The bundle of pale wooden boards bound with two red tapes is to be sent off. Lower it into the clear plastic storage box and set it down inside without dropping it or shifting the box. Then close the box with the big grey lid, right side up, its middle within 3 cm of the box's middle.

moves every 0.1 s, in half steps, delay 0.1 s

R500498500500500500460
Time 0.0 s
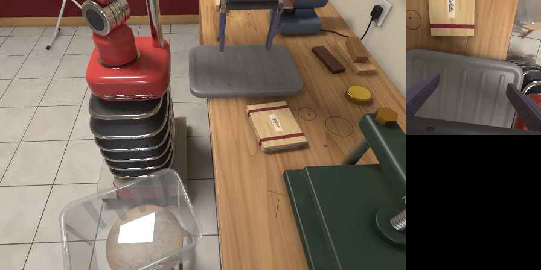C551 R531609425500600500400500495128

R506502491502500494460
R518508480502498484460
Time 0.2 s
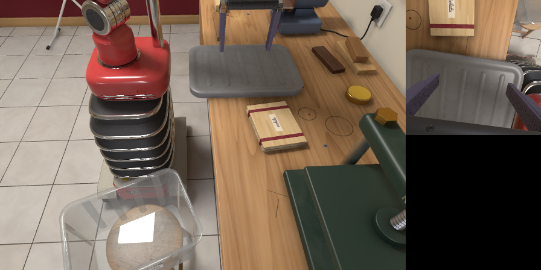C551 R531609425501600500400501495128

R529516466503496474500
R538520456502494468500
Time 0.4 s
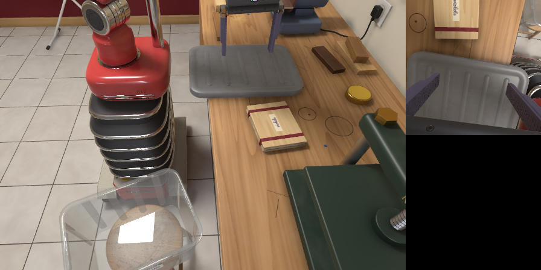C551 R533611422507600502400508494125

R544520449503494464460
R545520448504492462460
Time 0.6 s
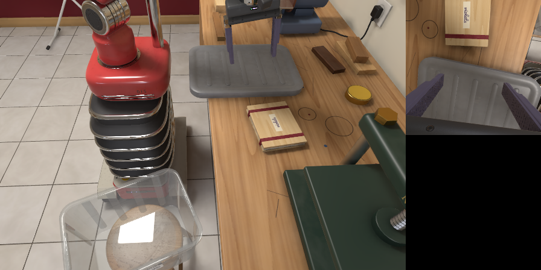C551 R538613417519598503402519492107

R545520448504494460463
R543520447504494460500
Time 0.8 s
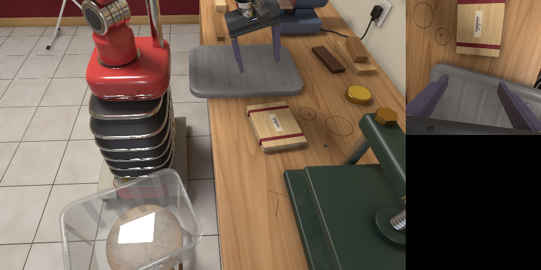C551 R544616411536593506407536490085

R543520447504494462500
R543522447504494462500
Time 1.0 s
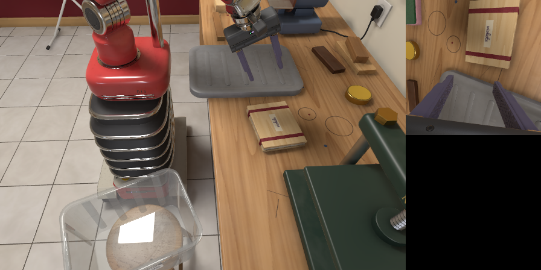C551 R547618406545589508412546489071

R541526447503496466500
R539530444501496471500
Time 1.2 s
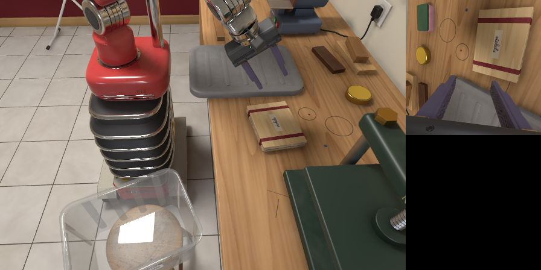C551 R552620401556582511419557488066

R539536444502496478500
R539544446502498484500
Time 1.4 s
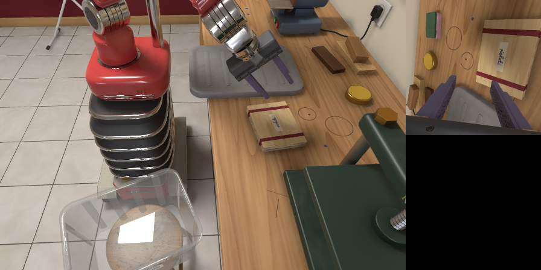C551 R556624395563576512425565487066

R533540453501500488500
R526530465500500492500
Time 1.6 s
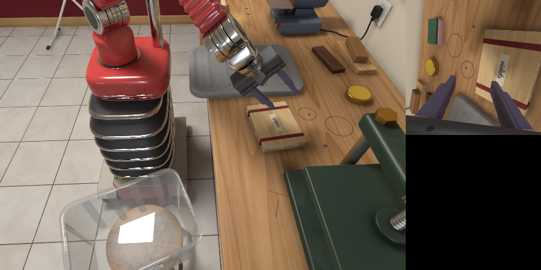C551 R560629389567573513428568487066

R513516481500500494500
R506504493
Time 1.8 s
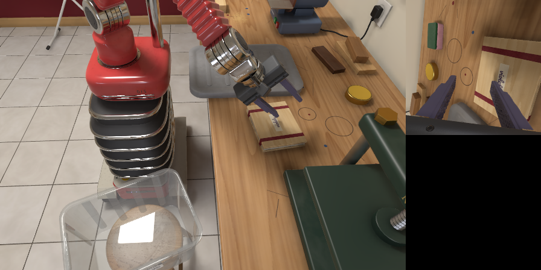C551 R562632386569571514430570487066

hold
hold
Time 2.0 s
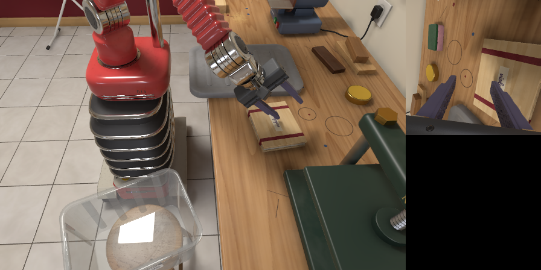C551 R563632385570571513431571487066

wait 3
R499496502
hold
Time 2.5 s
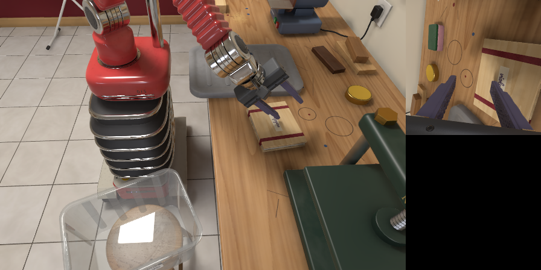C551 R563632386570571513431571487066

hold
R500498500
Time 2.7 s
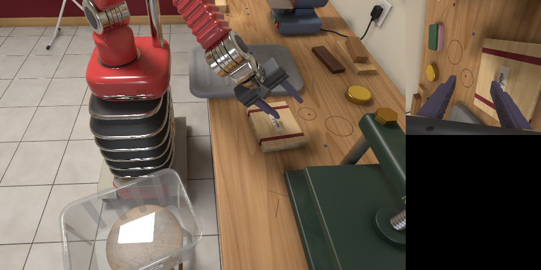C551 R563632386570571513431571487066

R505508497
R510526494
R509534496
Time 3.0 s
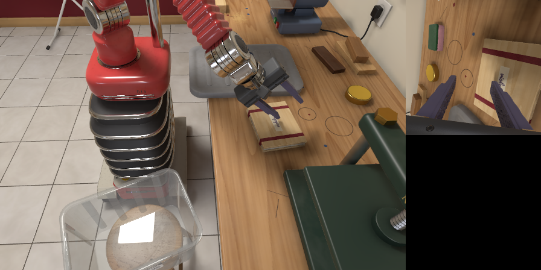C551 R563633385570571513431571487066

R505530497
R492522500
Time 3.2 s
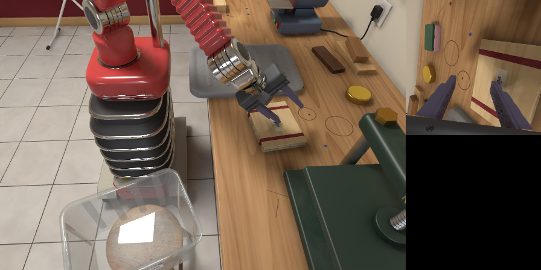C551 R564636385569571514431571487066

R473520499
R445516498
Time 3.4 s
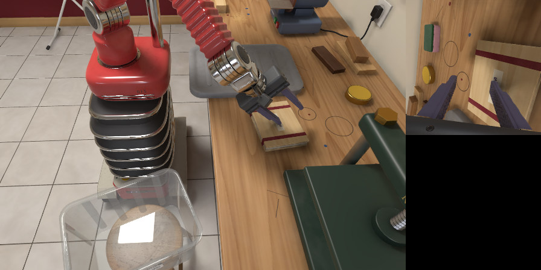C551 R564637385570570513431571487063

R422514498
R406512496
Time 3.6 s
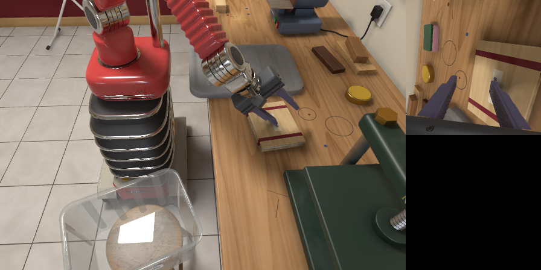C551 R560637384571569513432572487063

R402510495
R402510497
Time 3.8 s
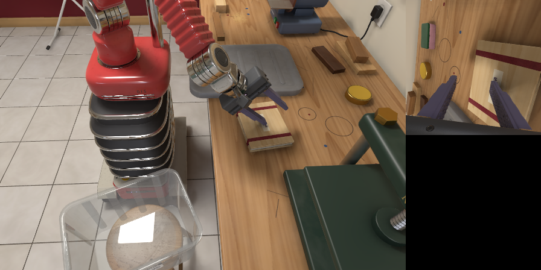C551 R551637384571569513432572487064

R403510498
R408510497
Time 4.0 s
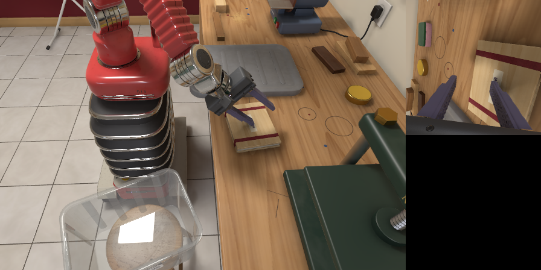C551 R542637383571569513432572487064

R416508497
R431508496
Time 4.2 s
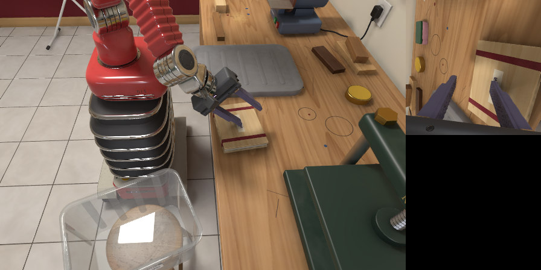C551 R531637383571569513432572487064

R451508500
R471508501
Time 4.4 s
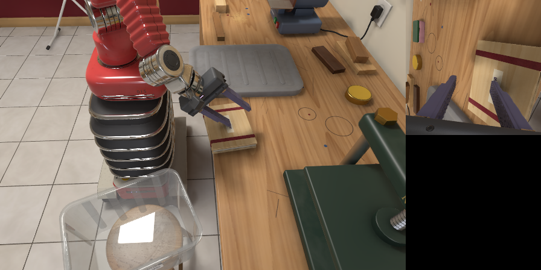C551 R525637382571570513432572487064

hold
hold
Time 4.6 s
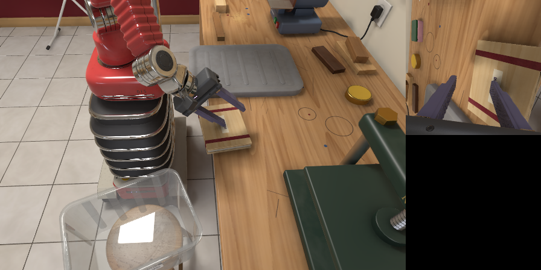C551 R522637382571570513432572487064

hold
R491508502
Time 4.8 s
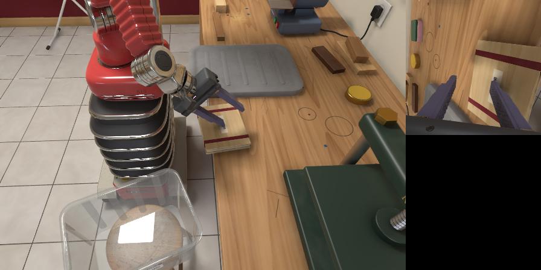C551 R522637382570570513431572487064

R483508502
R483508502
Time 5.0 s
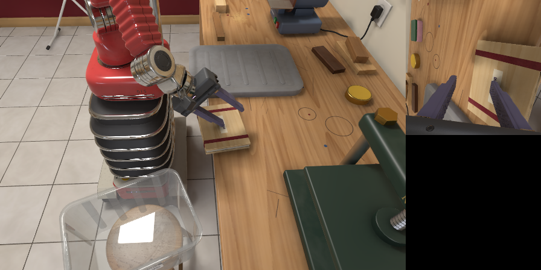C551 R521637382570570513431571487065

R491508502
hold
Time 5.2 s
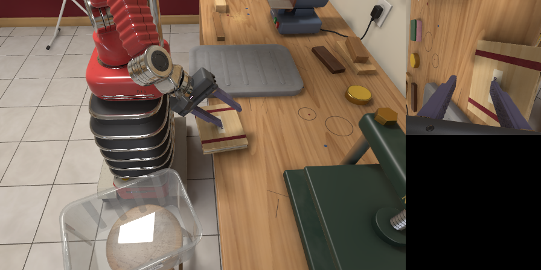C551 R520637382570570513431572487064

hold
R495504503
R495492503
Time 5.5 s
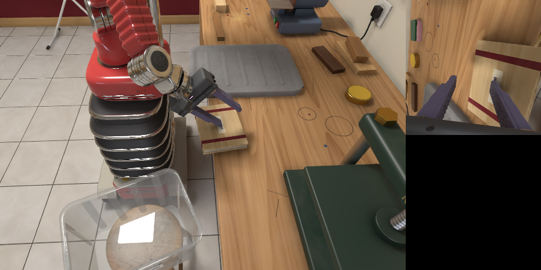C551 R520637382570570513432572487064

R491480502502500501500
R468480496503500488500
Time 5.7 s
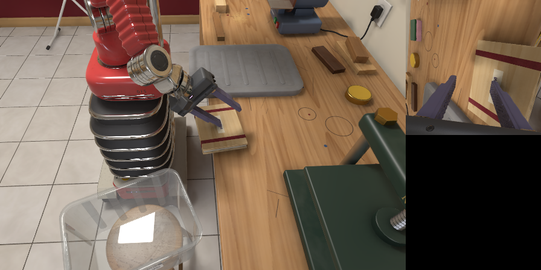C551 R520637382570570513431571487066

R441490489505500474500
R425494487507500467500
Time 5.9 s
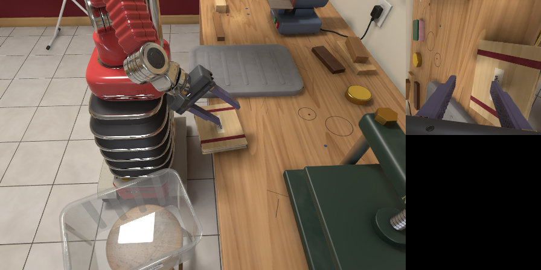C551 R515634382574566514435575488066

R425496487507500465500
R433502487508500463500
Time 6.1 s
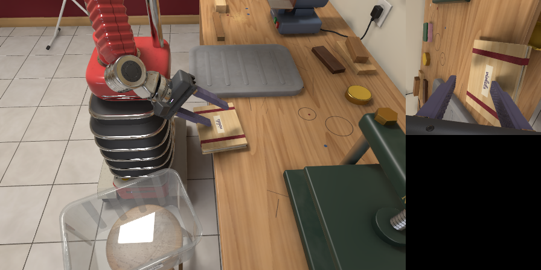C551 R509634380580559515443581489066

R445514490507498465500
R462528494507498465500
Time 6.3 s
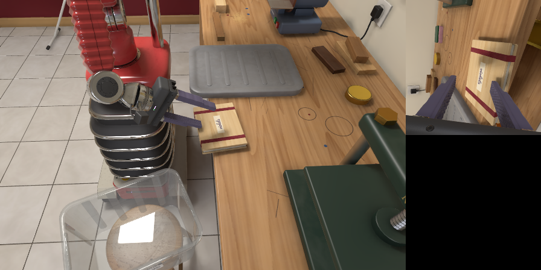C551 R500635378588544517457590492066

R478540498507500465500
R490548499507500465500
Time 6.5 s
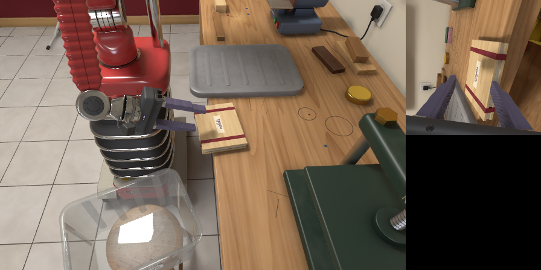C551 R497638378593532518469595494066

R498544501507500467500
R517532505506500470500
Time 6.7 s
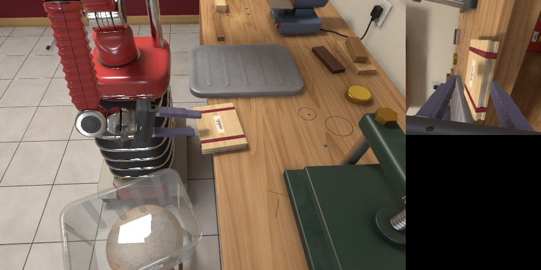C551 R496642378596523519478597496066

R535518509505500474484
R543508511505500481500
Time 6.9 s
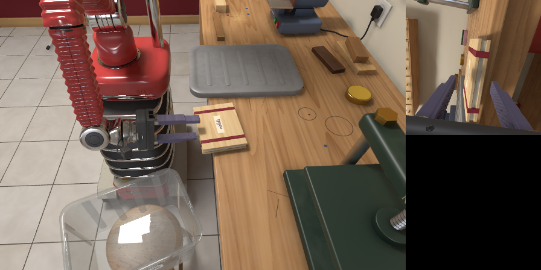C551 R497646378598511519489599498066

R539502508504500486500
R524500504
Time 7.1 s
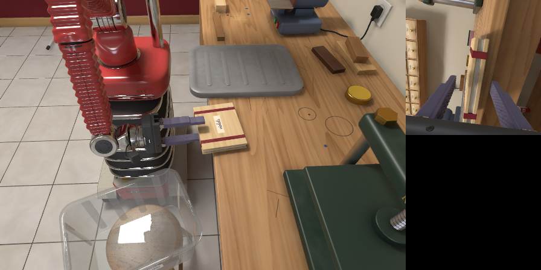C551 R502647379598503519497600499066

R510498503
hold
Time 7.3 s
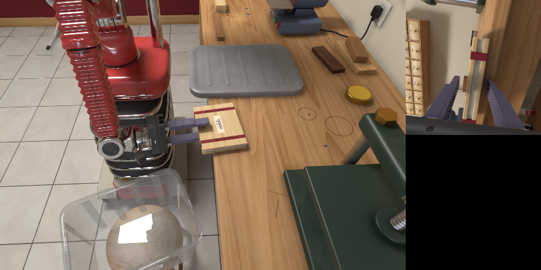C551 R505648379598500520500600500050

R499498502500500500460
R499498502500500500460
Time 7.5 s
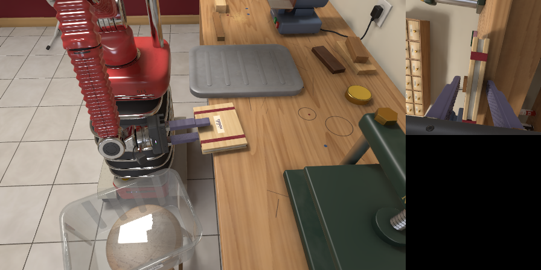C551 R505648379598501519499600500045

R500498500500500500460
hold
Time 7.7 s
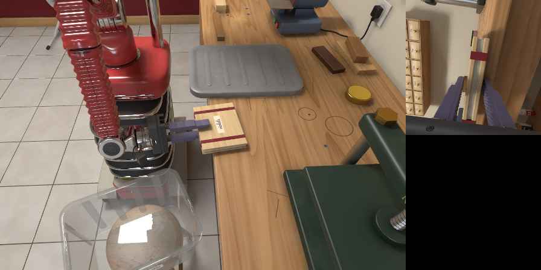C551 R505648379598500519500600500032

hold
hold
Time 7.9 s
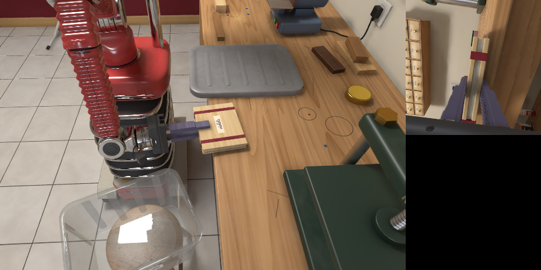C551 R505648379598500520500600500024

hold
hold
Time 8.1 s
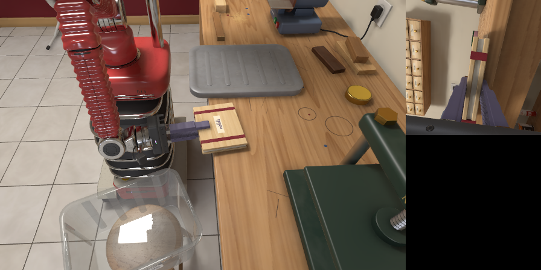C551 R505648379598500520500600500023

R492486500
R479474501
R451464500498500506500
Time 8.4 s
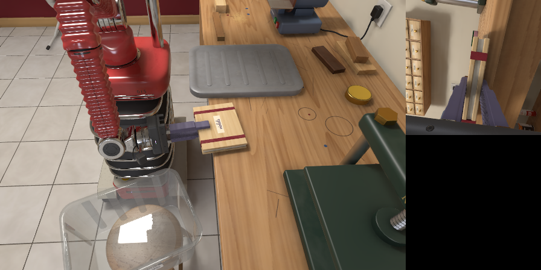C551 R504647379598500520500600500023

R424464497496498509500
R403468493495496513500
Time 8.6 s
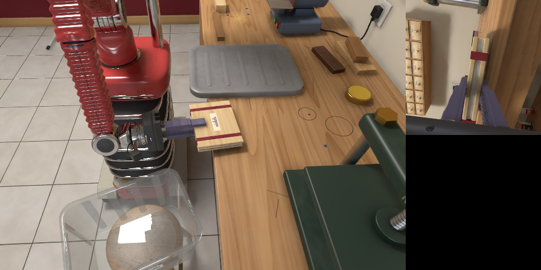C551 R500644379598503519497600500023

R395476491494494515500
R399484484493494519500
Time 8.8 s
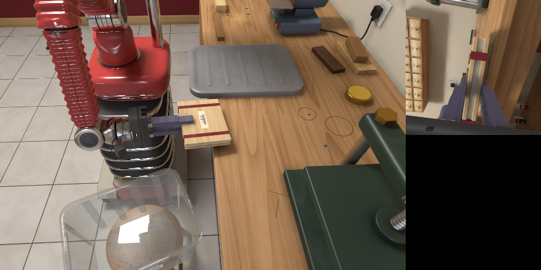C551 R490641379598508520492600497023

R410492473492494523500
R427506456493494525500
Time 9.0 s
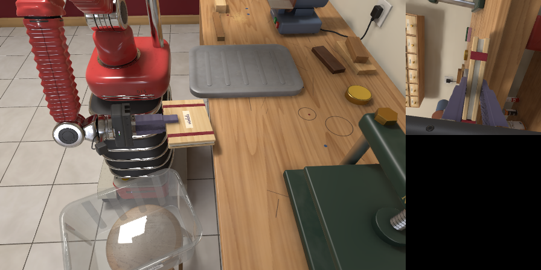C551 R479639377596515522485599495023

R439518441491492529500
R453532426490492532500
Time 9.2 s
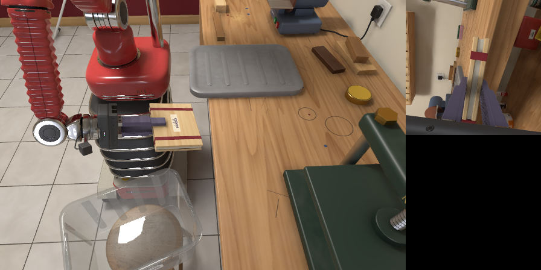C551 R471640373594525523476597492023

R464538416489492534500
R469544411489492536500
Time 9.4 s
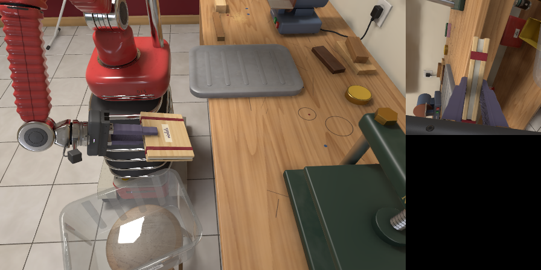C551 R465644363588540526462592486023

R468544409487492536500
R468544407487492536500
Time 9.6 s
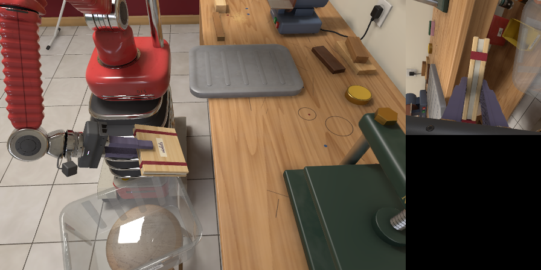C551 R462648356583549527454587483023

R469544405487492536500
R469544405487492536500
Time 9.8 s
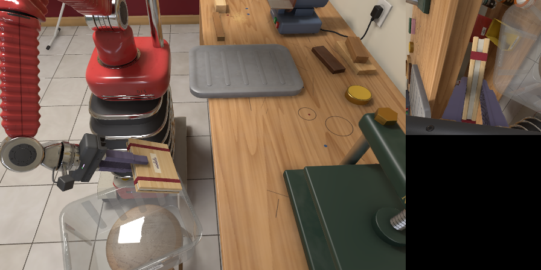C551 R459653347575561527443579477023

R470540410487494534500
R475532428491494529500
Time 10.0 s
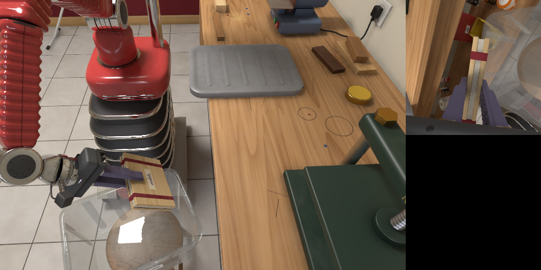C551 R455658337565571526434570472023

R484522450493496521500
R492510473
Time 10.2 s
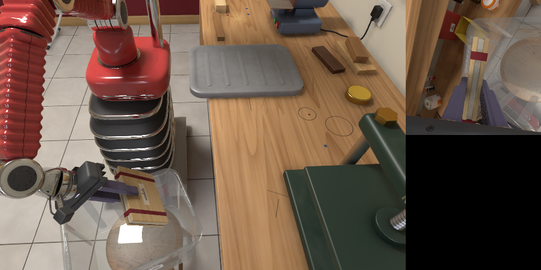C551 R452662328554580525427560467023

hold
hold
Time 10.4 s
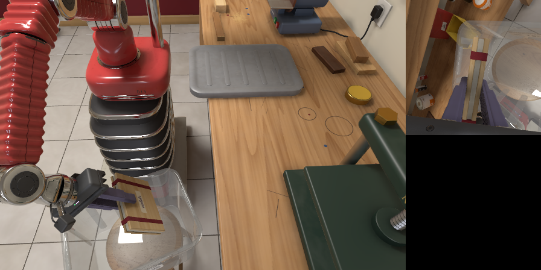C551 R451663326552582524425557467023

hold
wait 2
R507524504
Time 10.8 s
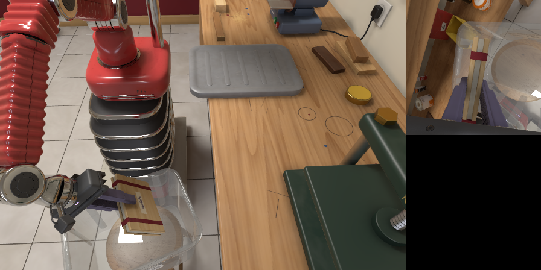C551 R451663326552582524425557467023

R513554507
R520584511
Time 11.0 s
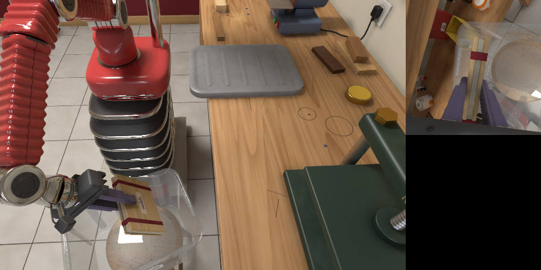C551 R452667326552582524425557467023

R524596512
R528604513
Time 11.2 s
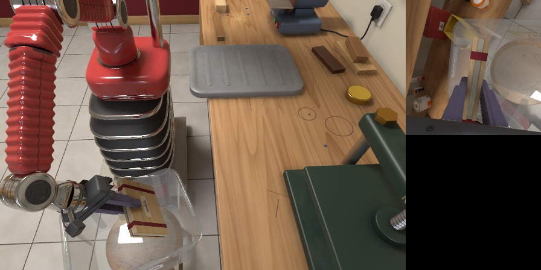C551 R455677327552582524425558467023

R526604513
R526604513
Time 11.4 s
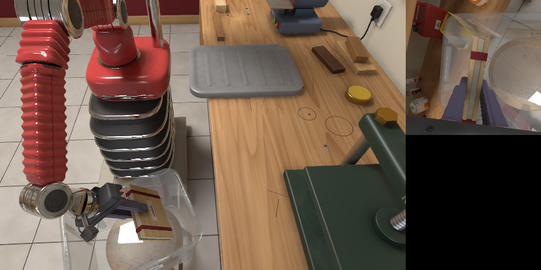C551 R457688328552582524425558467023

R525606515
R525604515
